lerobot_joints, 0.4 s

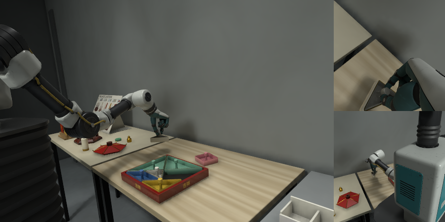R joints 35 2 71 -7 -68 14, 629 -268 107, 0 0 -100, 97 -23 0, 3, tips 15 33 124, 16 58 125, 7 44 66, -10 40 59, -21 41 53. Torso joints 377. Base. Camera -310 -849 408, 86 48 -17, 47 -88 -9
{"j1.pos": 34.7, "j2.pos": 1.8, "j3.pos": 70.8, "j4.pos": -6.9, "j5.pos": -68.0, "j6.pos": 13.6, "grip.pos": 3, "thumb_x.pos": 15.3, "thumb_y.pos": 33.2, "thumb_z.pos": 124.0, "index_x.pos": 16.2, "index_y.pos": 58.5, "index_z.pos": 125.4, "middle_x.pos": 6.7, "middle_y.pos": 43.8, "middle_z.pos": 66.0, "ring_x.pos": -9.9, "ring_y.pos": 40.1, "ring_z.pos": 58.9, "little_x.pos": -21.4, "little_y.pos": 40.6, "little_z.pos": 53.1, "t1.pos": 376.6, "forward.pos": 0.0, "left.pos": 0.0, "turn_left.pos": 0.0}

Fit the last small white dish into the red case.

{"j1.pos": 22.4, "j2.pos": 19.6, "j3.pos": 90.9, "j4.pos": 19.4, "j5.pos": -74.8, "j6.pos": 0.4, "grip.pos": 0, "thumb_x.pos": 16.3, "thumb_y.pos": 45.1, "thumb_z.pos": 120.6, "index_x.pos": 17.6, "index_y.pos": 46.3, "index_z.pos": 120.9, "middle_x.pos": 6.7, "middle_y.pos": 43.8, "middle_z.pos": 63.0, "ring_x.pos": -10.0, "ring_y.pos": 41.0, "ring_z.pos": 57.5, "little_x.pos": -21.4, "little_y.pos": 41.6, "little_z.pos": 51.1, "t1.pos": 376.5, "forward.pos": 0.0, "left.pos": -0.1, "turn_left.pos": 0.0}
